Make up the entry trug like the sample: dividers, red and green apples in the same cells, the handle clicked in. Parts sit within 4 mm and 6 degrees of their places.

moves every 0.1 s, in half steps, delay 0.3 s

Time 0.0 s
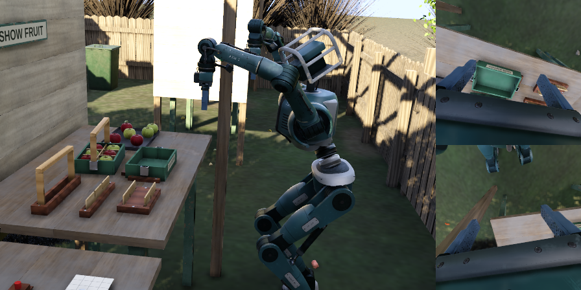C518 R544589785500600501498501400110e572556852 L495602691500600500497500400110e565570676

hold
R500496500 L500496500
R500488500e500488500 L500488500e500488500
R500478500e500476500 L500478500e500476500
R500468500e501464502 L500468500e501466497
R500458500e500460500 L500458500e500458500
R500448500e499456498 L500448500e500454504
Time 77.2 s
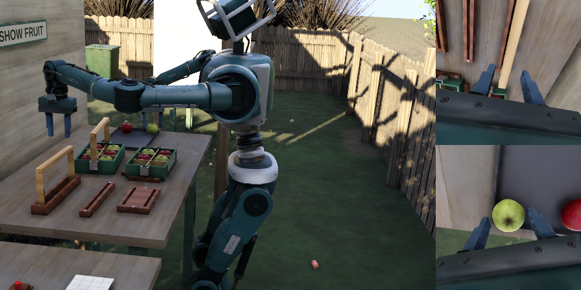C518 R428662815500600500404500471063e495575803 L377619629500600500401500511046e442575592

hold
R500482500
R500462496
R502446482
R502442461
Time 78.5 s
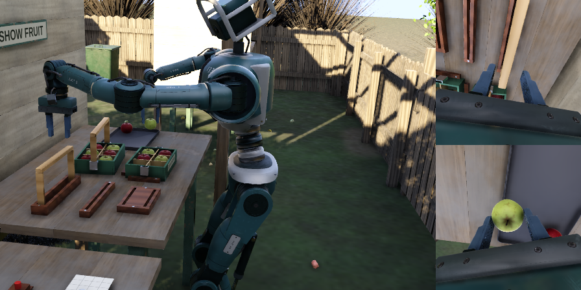C518 R429648786500600500404500471055e500573805 L377619629500600500401500511046e442575592

R506492388e448486482
R504492389e439490475
R504490389e438488473
R504490389e430488463
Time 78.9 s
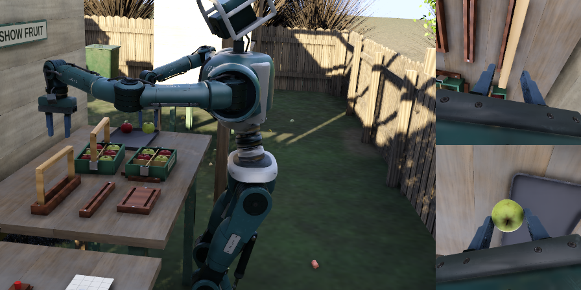C518 R430646762500600500404500471055e493571803 L377619629500600500401500511046e442574592

R504490389e428488457
R504490389e424486448
R506490388
R506492390
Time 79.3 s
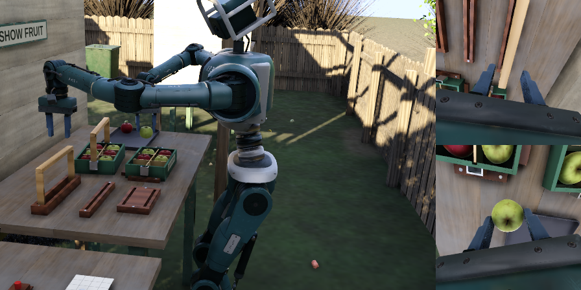C518 R432645739500600500404500471055e479568796 L377619629500600500401500511046e442574592

R506492388
R504490389
R504490389
R505490391e444492406
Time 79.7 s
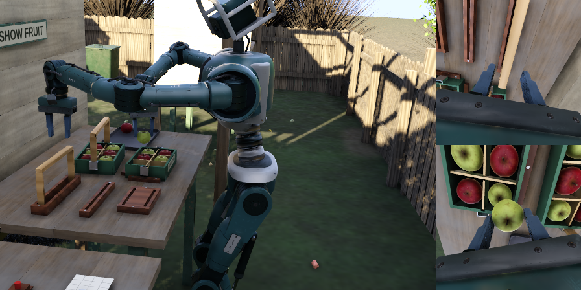C518 R433643715501600500404501471055e463566784 L377619629500600500401500511046e442574592

R505492397
R503496409
R503512437
R501526465
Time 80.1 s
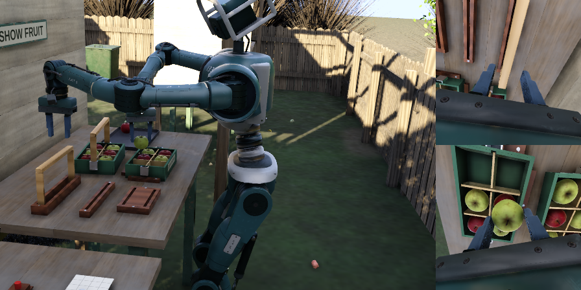C518 R434641692501600500404501471055e449565765 L377620629500600500401500511046e442574592

R499522487
hold
R500500500
hold
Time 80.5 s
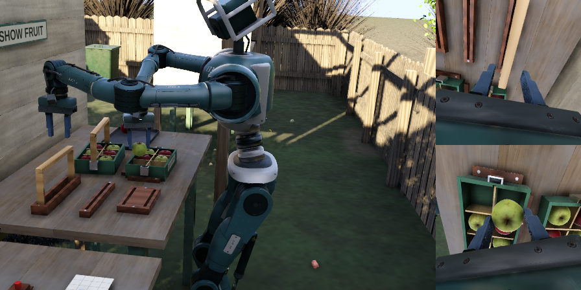C518 R435644680501600500404501471055e443567752 L377619629500600500401500511046e442574592

R500502500
R498514501
R498528501
R500540500
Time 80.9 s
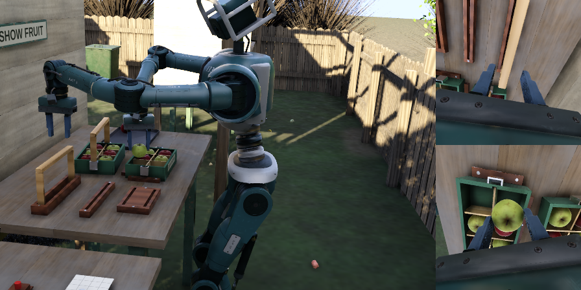C518 R435644680501600500404500471055e443567752 L377619629500600500401500511046e442574592

R500544500
R500538500
R500528500
R500514500
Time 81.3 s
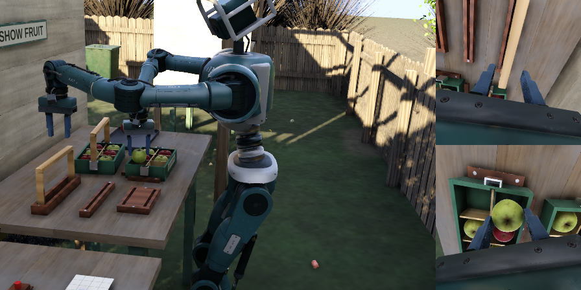C518 R435651680501600500404500471055e443571751 L377619629500600500401500511046e442574592

hold
R500500500
hold
R500500500500500500505
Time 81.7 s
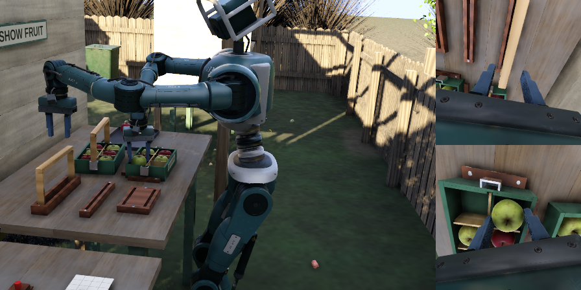C518 R435656680501600499404500471055e442574750 L377619629500600500401500511046e442574592

hold
hold
hold
R500478500500500500513
R498458507
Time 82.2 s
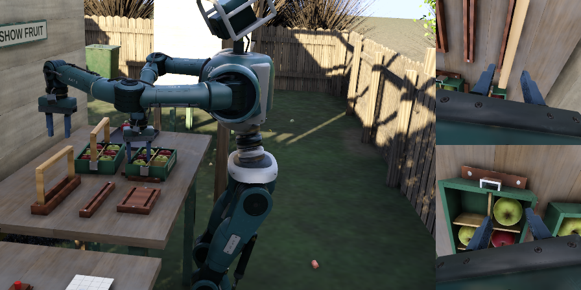C518 R435656680501600499404500471060e442574750 L377619629500600500401500511046e442574592

R492454533
R482464563503500501500
R477478589e531476574
R473490601e539482579
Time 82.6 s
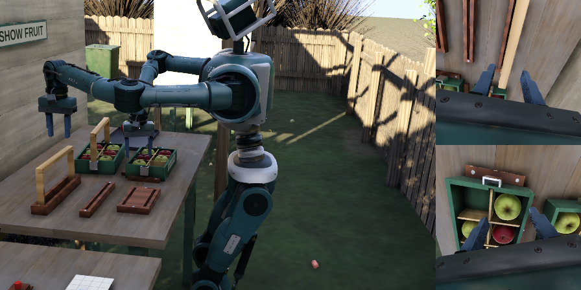C518 R434650681500600499404500471073e443572752 L377619629500600500401500511046e442574592

R471496606
R469496609502500499500
R471494606
R471496606503500501500
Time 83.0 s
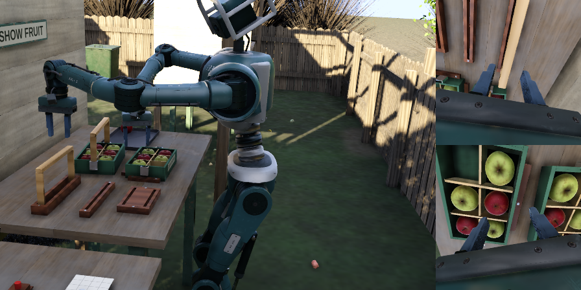C518 R430646697500600500404500471073e449567766 L377619629500600500401500511046e442574592

R469496609503500501500
R471496608e549498548
R471496608e546496540
R471496606503500501500
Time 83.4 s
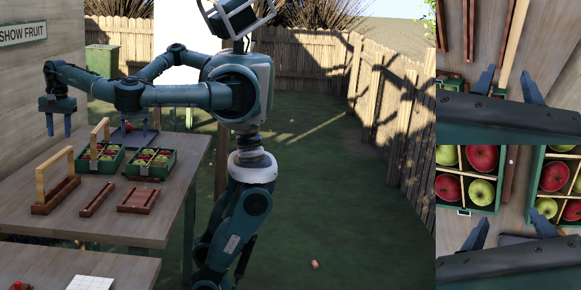C518 R422645722499600501404500471073e460567781 L377619629500600500401500511046e442574592

R471496606
R469494609504500500500
R469494609
R470496604
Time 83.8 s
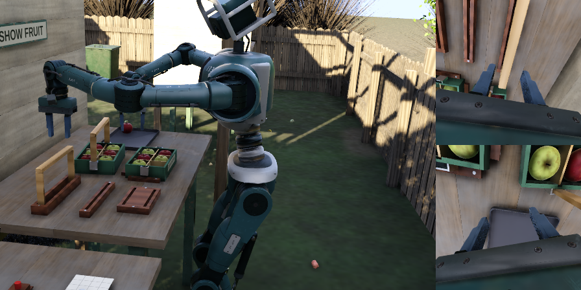C518 R417644742499600502404500471073e470567790 L377620629500600500401500511046e442574592

R471496606e517502511
R471496608503500501500e508498505
R471494606
R471494606503500501500
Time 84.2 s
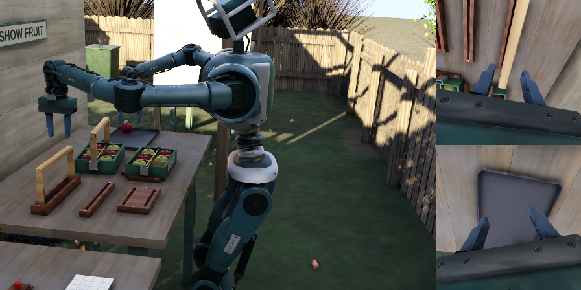C518 R410643765499600504404500471073e476569795 L377619629500600500401500511046e442574592

R471496606503500501500
R471496606
R471496602503500501500
R475500589
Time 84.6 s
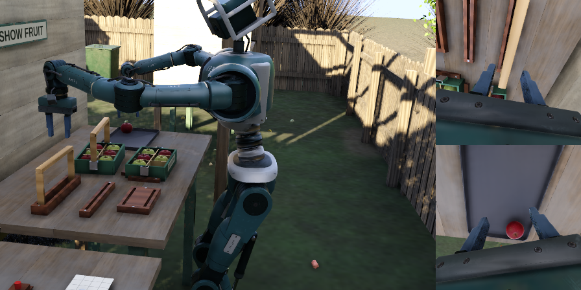C518 R403642791499600505404500471073e477569795 L377619629500600500401500511046e442574592

R483514560503500501500
R489528532
R494522513
hold
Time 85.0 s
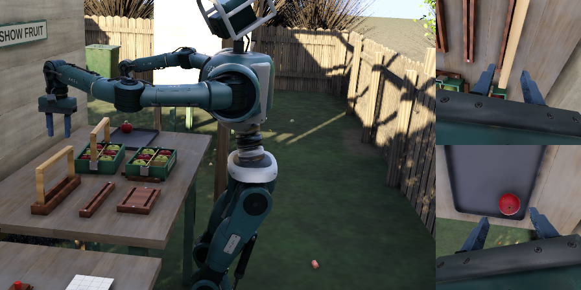C518 R397642811498600506404500471073e471572792 L377619629500600500401500511046e442574592

hold
hold
R500520500
R500542500
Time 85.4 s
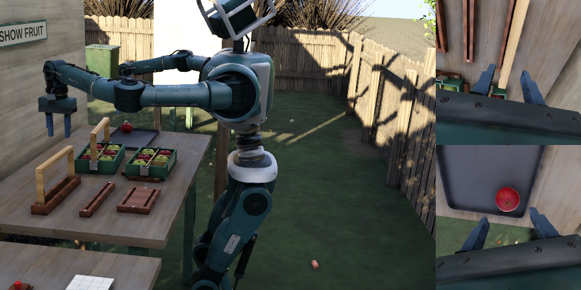C518 R396646814498600506404500471073e468575789 L377619629500600500401500511046e442574592

R500558500
R499562498
R500554500
R500542500
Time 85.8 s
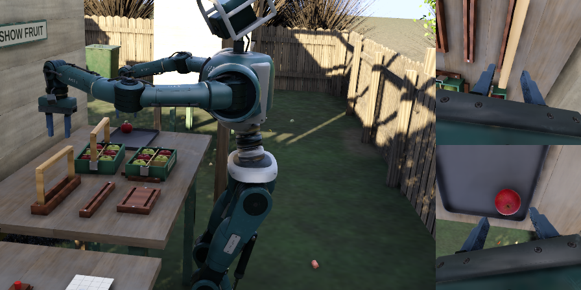C518 R396651813498600506404500471073e468577789 L377619629500600500401500511046e442574592

R500522500
hold
hold
hold
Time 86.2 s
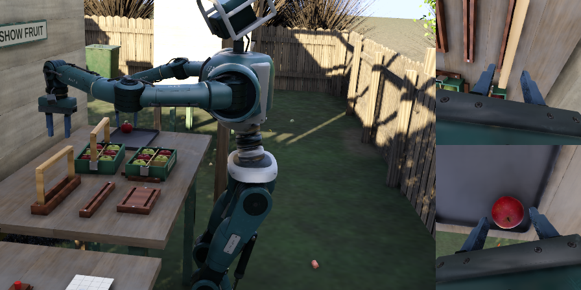C518 R396661813498600506404500471073e465583786 L377619629500600500401500511046e442574592

R501500502500500500480
hold
hold
hold
hold
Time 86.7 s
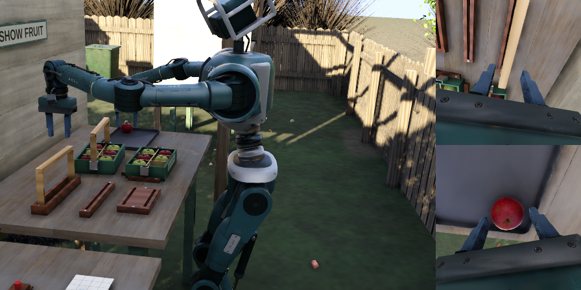C518 R396662813498600506404500471070e465583786 L377619629500600500401500511046e442574592

hold
R500500500500500500497
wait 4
R500480500
R499460498
R504440488
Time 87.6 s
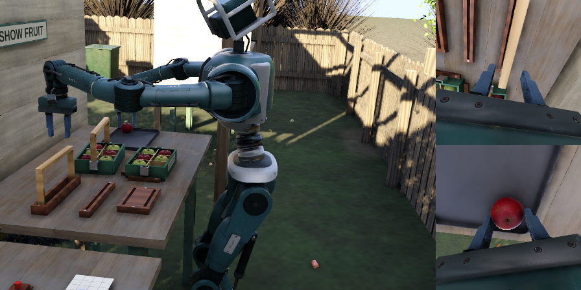C518 R396662813498600506404500471055e465584786 L377619629500600500401500511046e442574592

R512434470e531448531
R524448439
R537472413
R544486397
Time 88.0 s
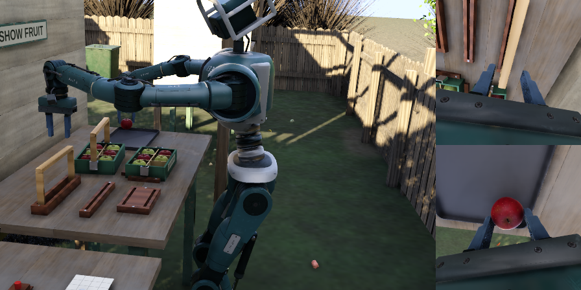C518 R397655812498600506404500471055e467579788 L377620629500600500401500511046e442574592

R543488395
R542488393
R542490393
R540490394
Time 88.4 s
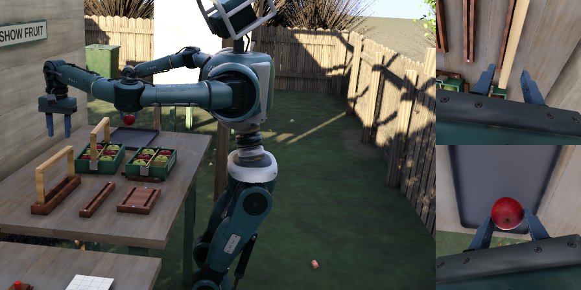C518 R403647796498600507404500471055e477571796 L377620629500600500401500511046e442574592

R541490396e497486497
R543490395
R543490395
R541490396
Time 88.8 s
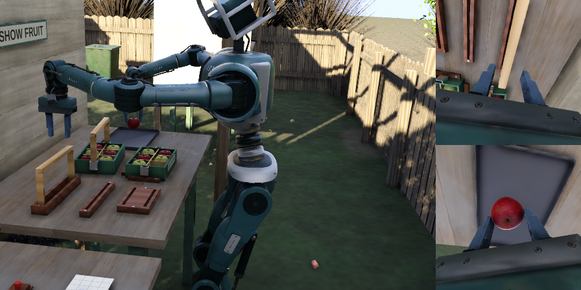C518 R412645774498600507404500471055e481570798 L377619629500600500401500511046e442574592

R541490396
R541492396
R543492395e455486468
R541492396e447484458
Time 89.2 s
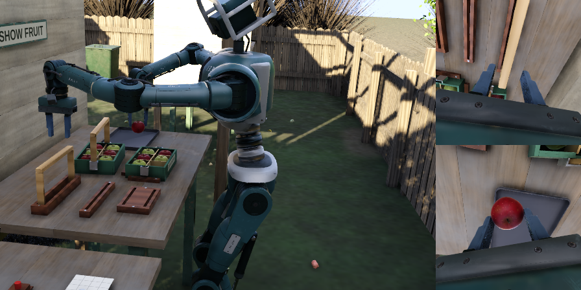C518 R422642752498600507404500471055e478567796 L377619629500600500401500511046e442574592

R541492396e442490450
R541494396e439494442
R542494398e440492435
R543494395e439494427
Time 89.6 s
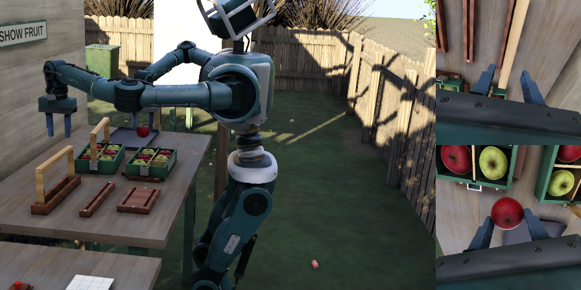C518 R431641730498600507404500471055e469565789 L377619629500600500401500511046e442574592

R543494395e441494414
R541494396
R542494398
R538500404
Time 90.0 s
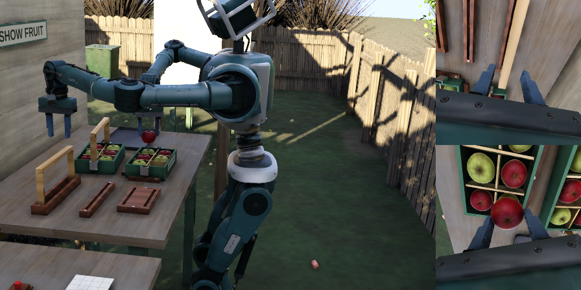C518 R440640708498600507404500471055e456563775 L377620629500600500401500511046e442574592

R534508416
R522524446
R511534474
R503526492
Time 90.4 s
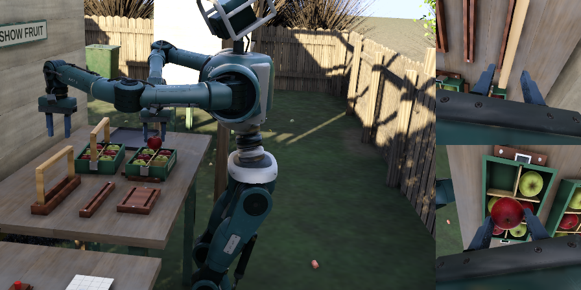C518 R449639687498600507404500471055e445563755 L377619629500600500401500511046e442574592

hold
hold
hold
R498514501
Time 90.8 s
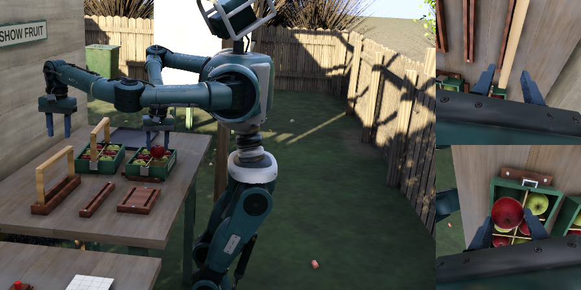C518 R452644679499600506404501471055e442567747 L377619629500600500401500511046e442574592

R496530501
R498542501
R500544500
R500538500
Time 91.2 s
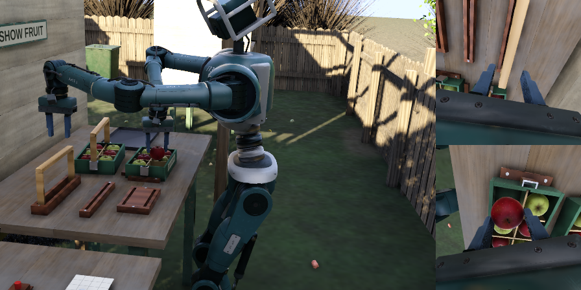C518 R452645679498600506404500471055e442567747 L377619629500600500401500511046e442574592

R500528500e498510490
R500514500
hold
hold
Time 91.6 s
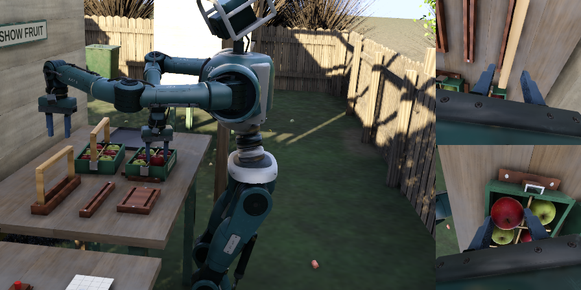C518 R451655679499600506404500471055e441573746 L377619629500600500401500511046e442574592

hold
R501500502501500502505
hold
R500500500
hold
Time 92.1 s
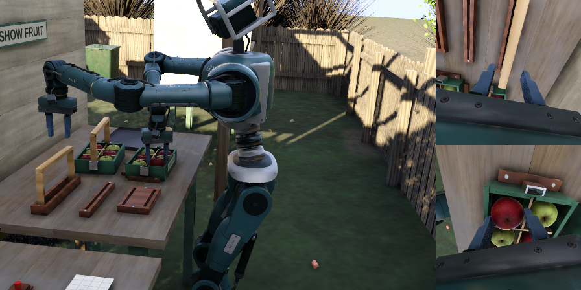C518 R452656679499600506404500471055e441573745 L377620629500600500401500511046e442574592

hold
hold
R500480500 L497514488
R500462506499498498500 L497528475
R505460528499492498500 L496546463
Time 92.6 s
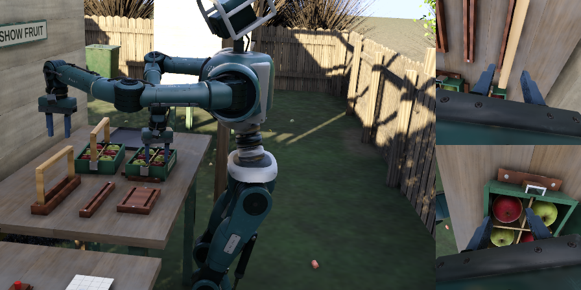C518 R452656679498600506404500471060e441573745 L377619629500600500401500511046e442574592

R508470555499484498500 L495556461
R514486580499476498500 L495564472
R516500597497472499500 L497566488
R518508602497470497500 L499556498
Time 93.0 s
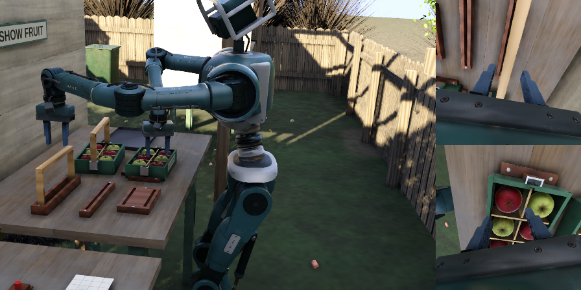C518 R452650681498600506405500468060e442569748 L377625625500600500401500511046e443577589

R518508602497470497500 L500540500
R518508602499470498500e576494601 L500520500
R518508602499470498500e587490597
R518508600499470498500e601500594
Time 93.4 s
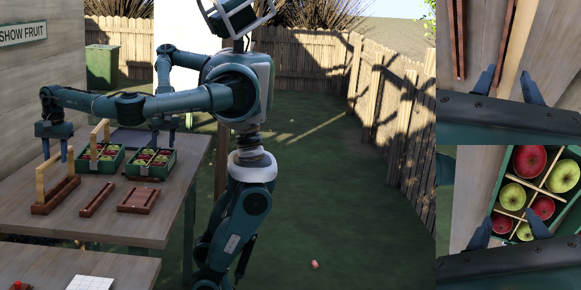C518 R455649703499600503414501448060e451567769 L376639621500600500401500511046e444583588

R518508600497470497500e624526593
R517510594497472497500e633542581
R515508587499476498500e622536560
R514506568502480499500e594522536 L500500500
